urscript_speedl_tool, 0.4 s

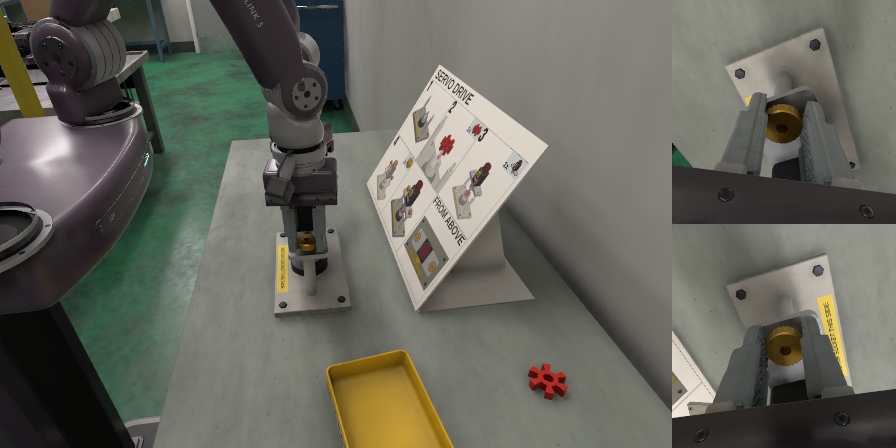R -56 370 517, -1 100 -1, -100 -1 1, 29. L -67 371 672, -1 100 0, 90 1 -44, 29. Base. Camera 489, -2 55 83, 100 4 0

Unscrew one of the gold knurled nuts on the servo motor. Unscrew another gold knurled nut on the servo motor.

speedl(in_tool([-0.006, -0.013, -0.001, 0.01, -0.01, -2.13]), a=5) # right
rq_move(255) # right
speedl(in_tool([-0.007, -0.014, 0.000, 0.01, -0.01, -2.24]), a=5) # left
rq_move(254) # left
set_base([0.000, 0.000, 0.000])
